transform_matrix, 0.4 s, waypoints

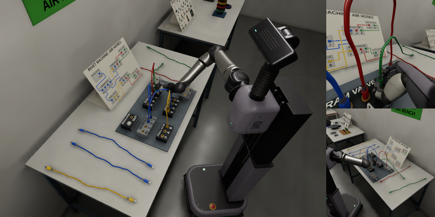R 465 -425 59, 74 7 -67, 12 -99 3, 2, tips 16 28 90, 16 48 91, 6 38 53, -8 37 47. Base. Camera 549 636 1118, -9 -65 -76, -99 9 4
matrix: 0.661 0.116 0.742 0.465 0.098 -0.993 0.068 -0.425 0.744 0.028 -0.667 0.059; gripper: 0.002; thumb: 0.016 0.028 0.090; index: 0.016 0.048 0.091; middle: 0.006 0.038 0.053; ring: -0.008 0.037 0.047
base: 0.000 0.000 0.000

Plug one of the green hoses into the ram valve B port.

matrix: 0.665 0.118 0.737 0.463 0.096 -0.993 0.072 -0.424 0.741 0.023 -0.672 0.055; gripper: 0.000; thumb: 0.018 0.054 0.072; index: 0.022 0.024 0.069
